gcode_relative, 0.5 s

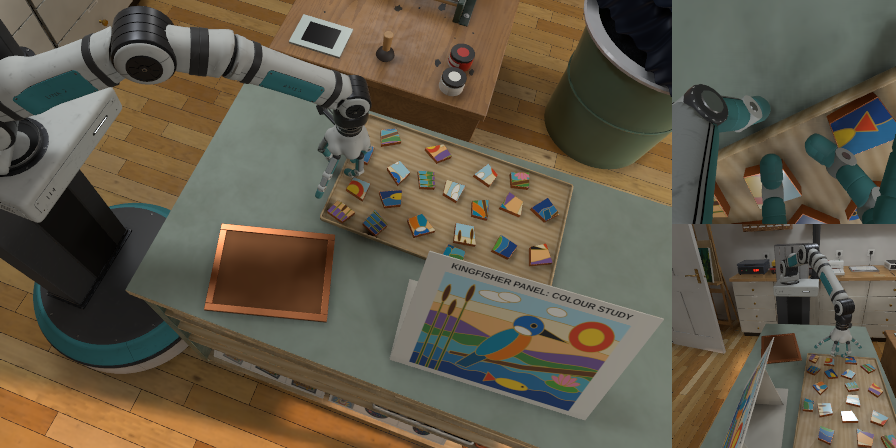R 670 339 31, 0 0 -100, 100 10 0, 36, tips 0 -30 147, 112 -36 129, 17 17 143, -21 12 142, -112 -36 129. Base. Camera 847 -332 1113, -12 42 -90, 94 35 4

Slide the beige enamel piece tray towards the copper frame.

G91 G1 X-9.1 Y-1.0 Z-7.3 A0.0 B0.0 C0.0 S36.0
